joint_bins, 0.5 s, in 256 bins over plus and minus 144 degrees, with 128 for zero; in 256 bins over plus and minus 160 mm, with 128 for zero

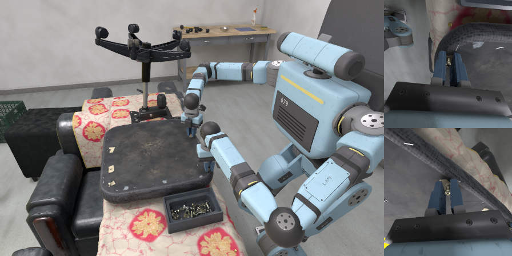R joints 79 46 -87 114 -98 89 -165, 522 -209 92, 0 0 -100, -80 60 0, 12. L joints 67 23 -74 107 -109 102 164, 511 49 87, 0 0 -100, 100 -8 0, 11. Torso joints 274. Camera 748 767 753, -19 -82 -54, -97 23 0

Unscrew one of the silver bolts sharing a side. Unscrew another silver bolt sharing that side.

127 128 129 128 127 129 174 73 132 129 124 128 131 125 82 58 127
